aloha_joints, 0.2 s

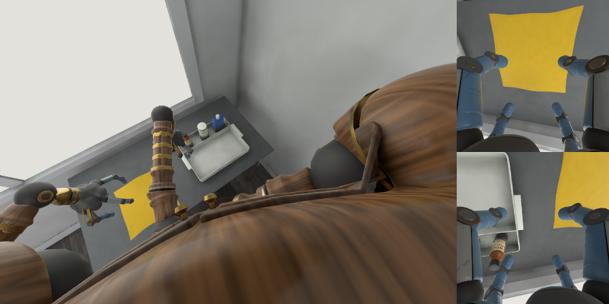R joints -93 58 94 106 -49 -99 -70, 506 134 192, -4 17 -98, 53 84 13, 131, tips 0 -75 179, 75 0 179, 0 75 179, -75 0 179. L joints 107 76 -118 130 70 -71 -5, 372 439 192, 4 -21 -98, -84 52 -14, 130, tips 0 75 179, 75 0 179, 0 -75 179, -74 0 179. Torso joints 520. Base. Camera 90 -16 942, 38 -15 -91, -36 -93 0
[1.860, 1.322, -2.061, 2.270, 1.223, -1.244, -0.086, 0.66, 0.000, 0.075, 0.179, 0.075, 0.000, 0.179, 0.000, -0.075, 0.179, -0.074, 0.000, 0.179, -1.620, 1.015, 1.646, 1.846, -0.849, -1.725, -1.218, 0.67, 0.000, -0.075, 0.179, 0.075, 0.000, 0.179, 0.000, 0.075, 0.179, -0.075, 0.000, 0.179, 0.520, 0.000, 0.000, 0.000]

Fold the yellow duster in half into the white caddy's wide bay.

[1.838, 1.431, -2.179, 2.206, 1.268, -1.050, -0.144, 0.67, 0.000, 0.075, 0.179, 0.075, 0.000, 0.179, 0.000, -0.075, 0.179, -0.075, 0.000, 0.179, -1.695, 1.037, 1.662, 1.831, -0.848, -1.692, -1.145, 0.67, 0.000, -0.075, 0.179, 0.076, 0.000, 0.179, 0.000, 0.076, 0.179, -0.076, 0.000, 0.179, 0.521, 0.000, 0.000, 0.000]
